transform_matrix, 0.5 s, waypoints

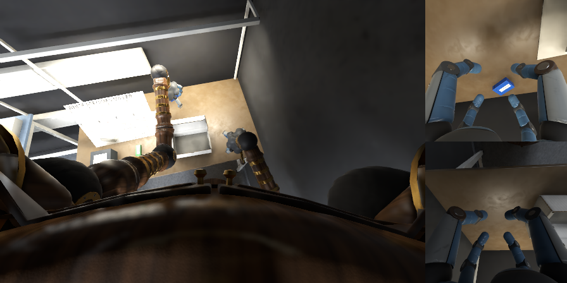R 433 -115 110, 37 7 -93, 50 83 27, 60, tips 0 -40 179, 40 0 179, 0 39 179, -39 0 179. L 720 285 104, 18 2 -98, -73 68 -12, 95, tips 0 58 179, 57 0 179, 0 -57 179, -57 0 178. Base. Head 2 69. Camera 91 2 971, 36 1 -93, 3 -100 0
right matrix: -0.783 0.497 0.373 0.433 0.559 0.826 0.074 -0.115 -0.271 0.266 -0.925 0.110; gripper: 0.060; thumb: 0.000 -0.040 0.179; index: 0.040 0.000 0.179; middle: 0.000 0.039 0.179; ring: -0.039 0.000 0.179
left matrix: -0.664 -0.726 0.179 0.720 -0.735 0.678 0.020 0.285 -0.135 -0.118 -0.984 0.104; gripper: 0.095; thumb: 0.000 0.058 0.179; index: 0.057 0.000 0.179; middle: 0.000 -0.057 0.179; ring: -0.057 0.000 0.178
base: 0.000 0.000 0.000
head: 0.028 1.199

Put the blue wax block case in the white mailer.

right matrix: -0.782 0.501 0.370 0.433 0.563 0.823 0.077 -0.115 -0.266 0.268 -0.926 0.110; thumb: 0.000 -0.039 0.179; index: 0.039 0.000 0.179; middle: 0.000 0.040 0.179; ring: -0.039 0.000 0.178
left matrix: -0.661 -0.741 0.122 0.795 -0.745 0.667 0.012 0.315 -0.090 -0.084 -0.992 0.076; index: 0.057 0.000 0.178; ring: -0.058 0.000 0.178
head: 0.026 1.198
